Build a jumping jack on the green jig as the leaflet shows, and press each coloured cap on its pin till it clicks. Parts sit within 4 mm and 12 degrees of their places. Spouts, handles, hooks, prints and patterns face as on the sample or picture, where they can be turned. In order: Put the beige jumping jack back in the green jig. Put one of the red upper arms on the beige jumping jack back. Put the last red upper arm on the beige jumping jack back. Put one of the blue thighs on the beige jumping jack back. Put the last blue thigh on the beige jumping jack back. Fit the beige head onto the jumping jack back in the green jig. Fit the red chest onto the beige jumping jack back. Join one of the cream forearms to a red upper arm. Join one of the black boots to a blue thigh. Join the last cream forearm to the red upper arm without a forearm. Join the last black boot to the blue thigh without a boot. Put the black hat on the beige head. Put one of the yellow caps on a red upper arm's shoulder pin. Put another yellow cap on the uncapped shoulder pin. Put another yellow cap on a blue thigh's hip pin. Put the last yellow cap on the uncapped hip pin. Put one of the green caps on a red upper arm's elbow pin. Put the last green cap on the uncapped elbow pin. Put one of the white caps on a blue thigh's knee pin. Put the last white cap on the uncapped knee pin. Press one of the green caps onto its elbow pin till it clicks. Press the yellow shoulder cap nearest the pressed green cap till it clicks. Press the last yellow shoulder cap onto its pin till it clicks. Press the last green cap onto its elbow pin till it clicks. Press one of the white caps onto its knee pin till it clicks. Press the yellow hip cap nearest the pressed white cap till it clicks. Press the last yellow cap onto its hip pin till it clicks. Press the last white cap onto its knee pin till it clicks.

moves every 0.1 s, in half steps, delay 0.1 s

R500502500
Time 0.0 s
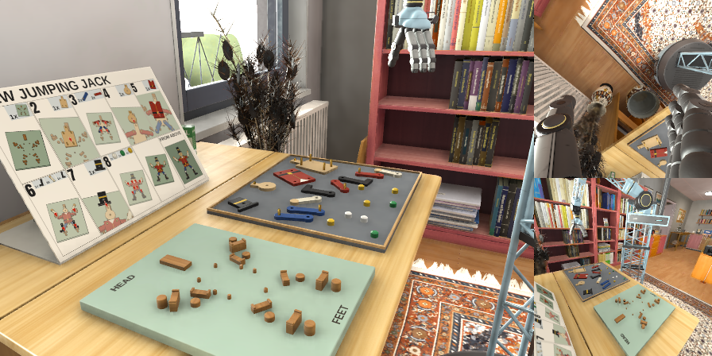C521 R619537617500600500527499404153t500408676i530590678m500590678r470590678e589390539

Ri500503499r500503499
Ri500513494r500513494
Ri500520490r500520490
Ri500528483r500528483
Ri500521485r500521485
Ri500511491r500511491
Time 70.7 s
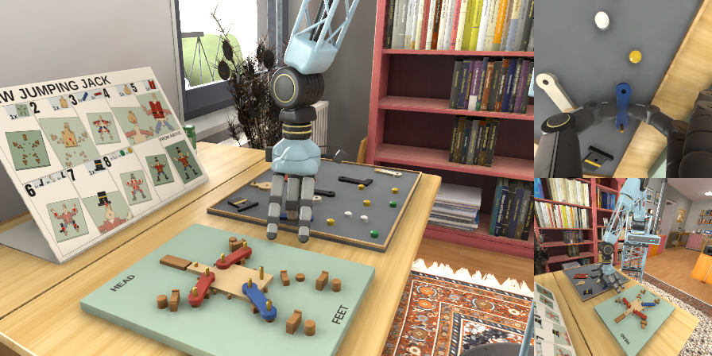C521 R515601461499600495482495402013t500480658i530621661m500516660r470624657e562432437

R500478500r500497503
R500452500i500502498e530456482
R499434494500506500500i500502498r500498501e540444472
R495432477501532498500r500499500e543450443
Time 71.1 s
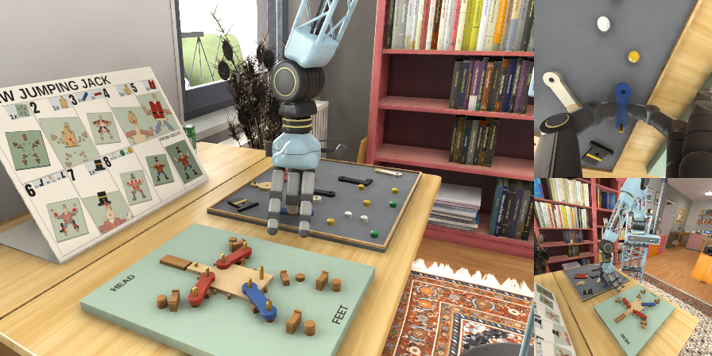C521 R515597461499600495482495402013t500480658i530618663m500516660r470620661e564429435

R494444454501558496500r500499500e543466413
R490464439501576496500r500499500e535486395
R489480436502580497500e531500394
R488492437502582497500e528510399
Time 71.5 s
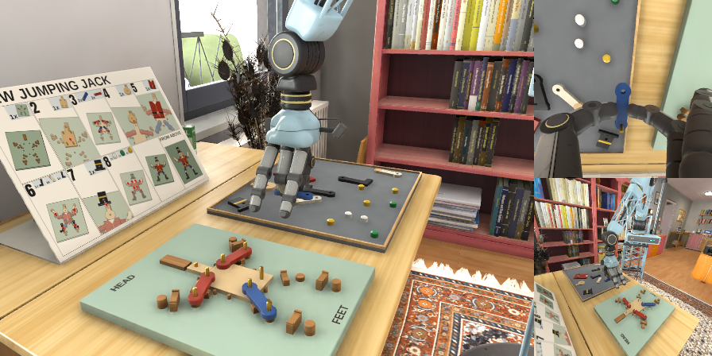C521 R513584453499600496449496414013t500480658i530616664m500516660r470618662e571423421

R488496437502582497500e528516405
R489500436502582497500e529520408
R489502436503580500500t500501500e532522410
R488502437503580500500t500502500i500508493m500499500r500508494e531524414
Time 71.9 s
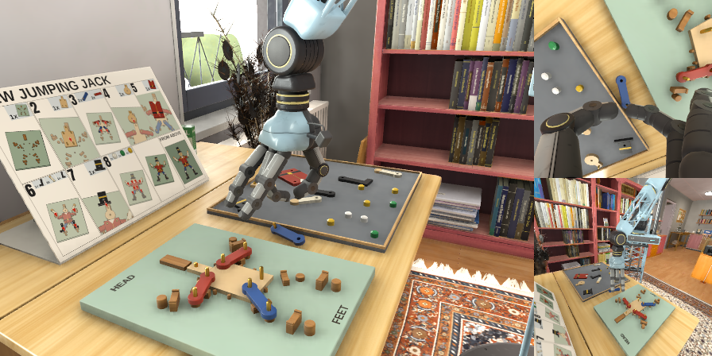C521 R511582441500600498410499457011t500481657i530616664m500515660r470617663e575427402

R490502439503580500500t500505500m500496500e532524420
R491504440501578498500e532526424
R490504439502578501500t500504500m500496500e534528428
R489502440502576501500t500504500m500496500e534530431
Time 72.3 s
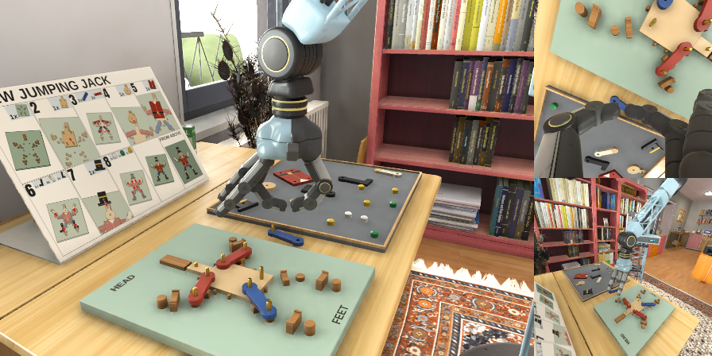C521 R509582428500600500401500512004t500484657i530621661m500512660r470624657e580435385

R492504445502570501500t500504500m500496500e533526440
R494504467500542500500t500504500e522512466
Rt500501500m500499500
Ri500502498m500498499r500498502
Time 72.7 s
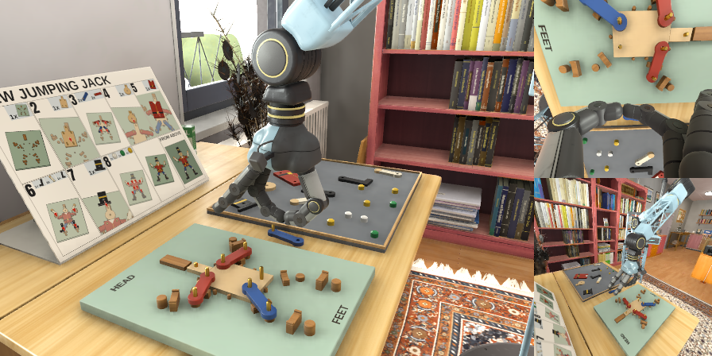C521 R507583418500600502416498555000t500488658i530621660m500509660r470624657e585442373

R499502504500500500500r500497503
R498504520502502501500t500499499i500503497m500500499
R495506545504504505500t500495500i500505496m500505500r500501500
R489506573504508508500t500492500m500509500r500502498e487490522
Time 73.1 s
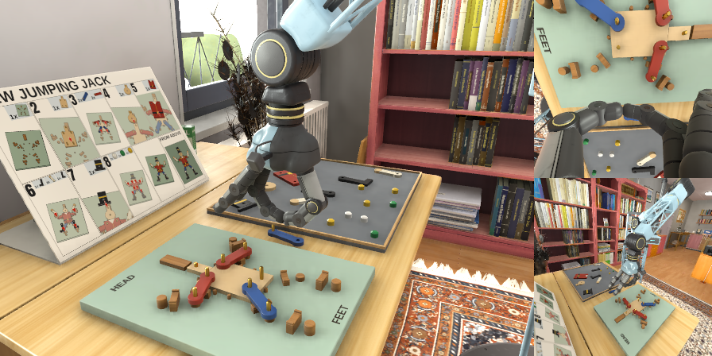C521 R507583419499600502417498556000t500488658i530620661m500508660r470622659e585442374

R488508590506510509500r500502498e480494528
R487512594506510509500r500502498e477496533
R487518594506508509500r500504496e474498536
R488532580506508509500m500501500e472506532
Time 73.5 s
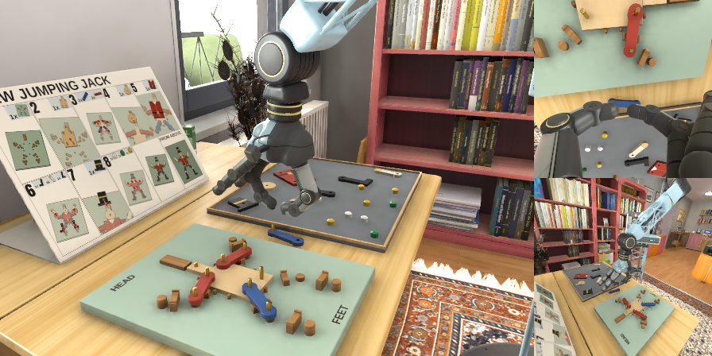C521 R504584435494600506421492560013t500481658i530625657m500517660r470622660e580442379

R490546562504506508500m500501500e471514526
R494552535
R498548516r500504496
R500530503502500501500
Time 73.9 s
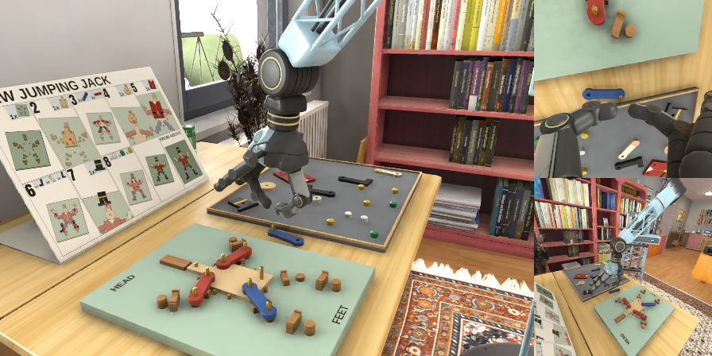C521 R502592449490599509424487563015t500480658i530625657m500518660r470622659e573447386

R500514500
hold
R502502501
hold
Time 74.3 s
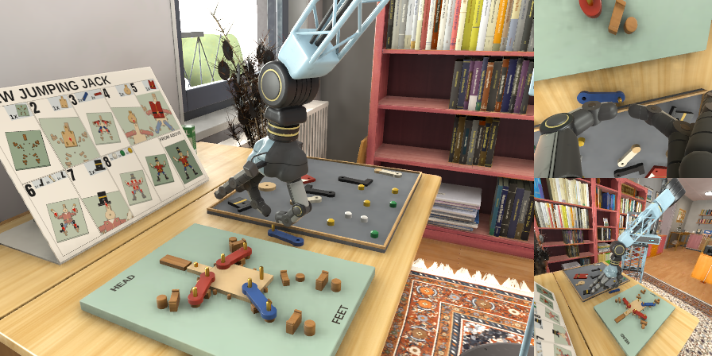C521 R502596449489599510424486563015t500480658i530625657m500518660r470622659e571449386

R500514497
R498526496500502500500
R498534499
R500528500
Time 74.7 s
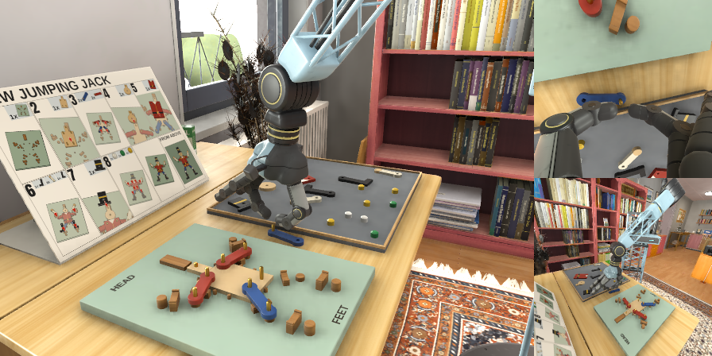C521 R502598449490599510424486563015t500480658i530625657m500518660r470622659e571450386

R500518500
hold
hold
hold
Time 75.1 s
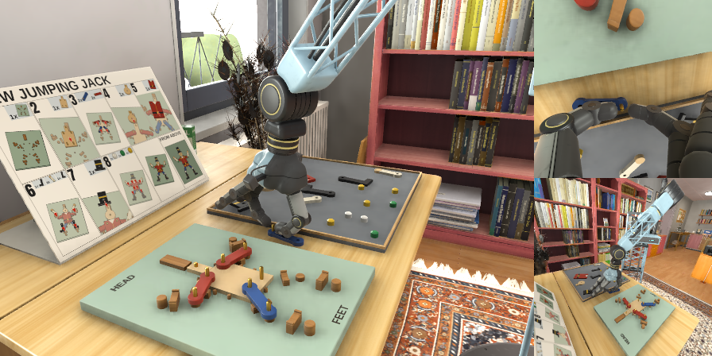C521 R502602449490599510424486564015t500480658i530625657m500518660r470622659e569453387

Rt500502500m500498500r500503497
Rt500505500m500495500
Rt500505500m500495500
Rt500504500m500495500
Rt500504500m500495500
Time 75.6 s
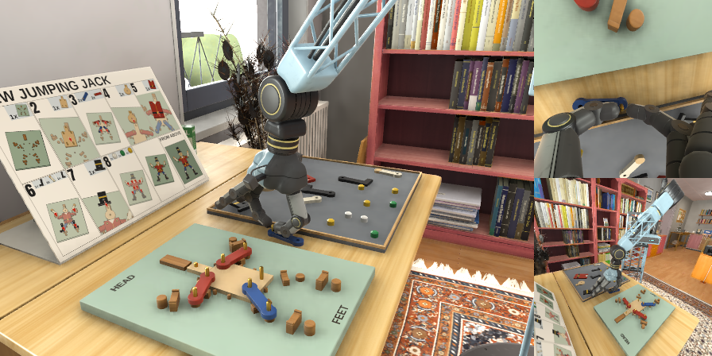C521 R502602449489599510424486564008t500483658i530625657m500514660r470621660e569453387

Rm500495500
Rt500499499i500499500m500499499r500503497
Rt500500499i500496503m500498498r500501499
Ri500493506r500499500
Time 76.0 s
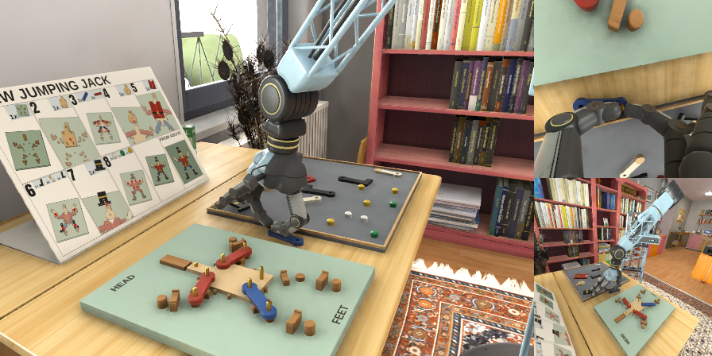C521 R502602449489599510424486564004t500485658i530624657m500512661r470621661e569453387

Rt500502499i500495504m500496498r500499501
Ri500494505m500497499
R500496500i500494504r500501499
R500490500i500495504e511484495
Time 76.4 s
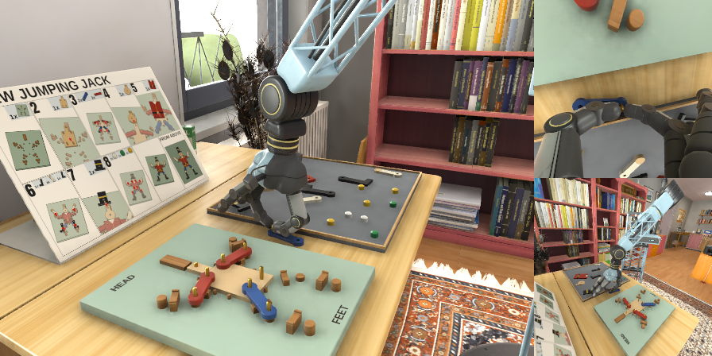C521 R502602449490599510424486564003t500485658i530617663m500511660r470618663e569453387

R500486500e512484494
R500486500r500498501e512480496
R500486500r500497502e512478496
R502486501r500496503e512480496
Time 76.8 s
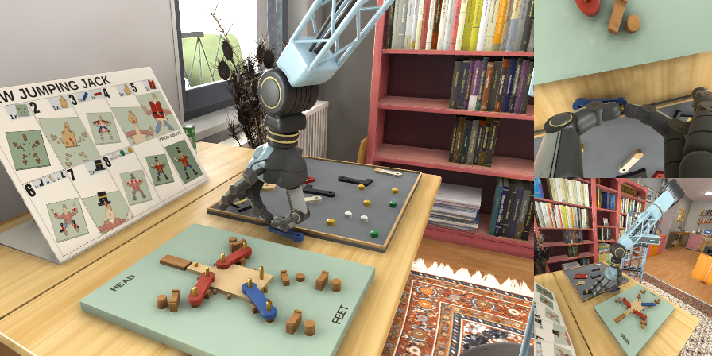C521 R502598448489599510424486564003t500485658i530613666m500511660r470616664e570451386

R502492501e510484497
Re507488497
hold
hold
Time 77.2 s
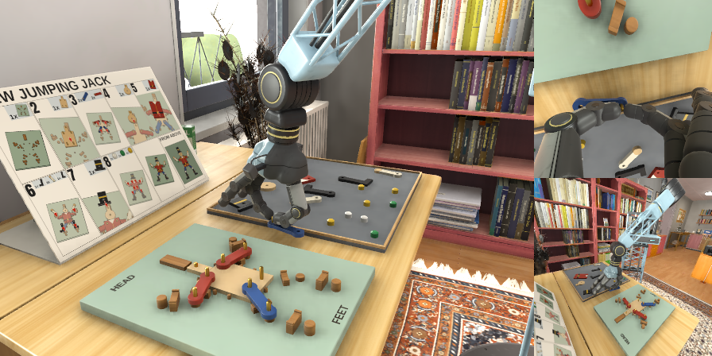C521 R502597449489599510424486564003t500485658i530613666m500511660r470613666e571450386

R500486500
R500470500
R500458497497504500500e524466490
R504460491497512500500
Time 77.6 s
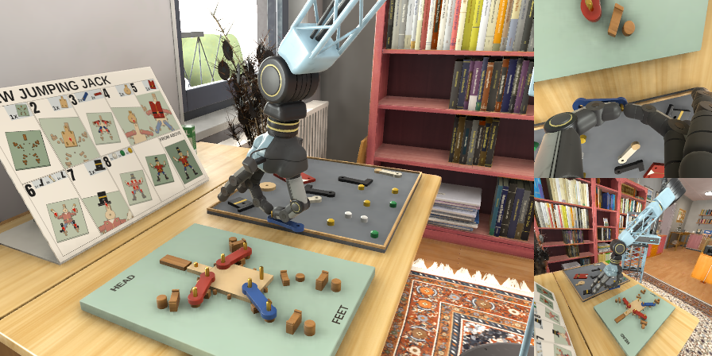C521 R502593449489599510424486564003t500485658i530613666m500511660r470613666e572447386

R505470476496530499500
R508480464494548498500
R509490457494558498500
R508496454494562498500e529514452
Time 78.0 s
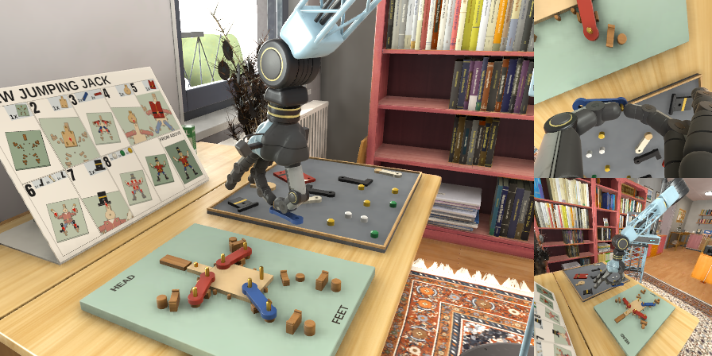C521 R504586444492599508443488581003t500485658i530613666m500511660r470613666e577445381

R509500453494564498500e528522451
R512504452494564498500e527520455
R511504454494566498500e525518461
R511502454495566497500e526514464
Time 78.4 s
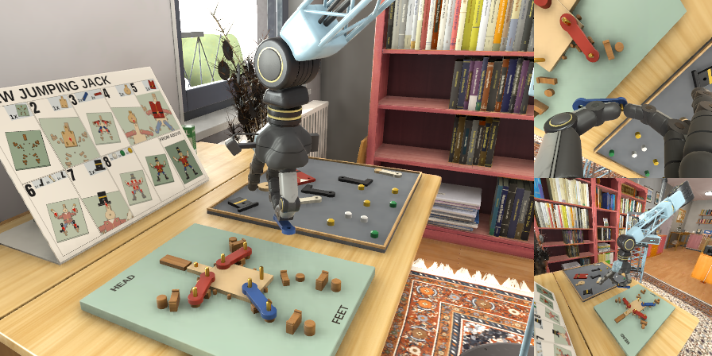C521 R506586434496600507484492598003t500485658i530613666m500511660r470613666e582451372

R509502453495566497500e526512467
R509502453497564498500e526514467
R509502453498564496500e526516467
R510502451498566496500e526512470
